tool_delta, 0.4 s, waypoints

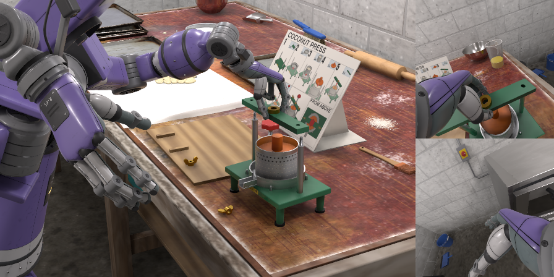R -87 354 769, 73 61 30, 10 34 -94, 96, tips 15 -12 123, 21 106 124, 4 106 125, -13 107 122. L 147 631 1604, 13 96 -24, -87 -1 -50, 29, tips 15 -24 124, 24 -69 125, 7 -69 125, -10 -43 56. Base. Camera 1678, -1 40 92, 100 3 0

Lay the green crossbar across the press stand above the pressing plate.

R499500499500500500500 L506495503501500502486t505459482i498521493m499521491r500501500 B500500500
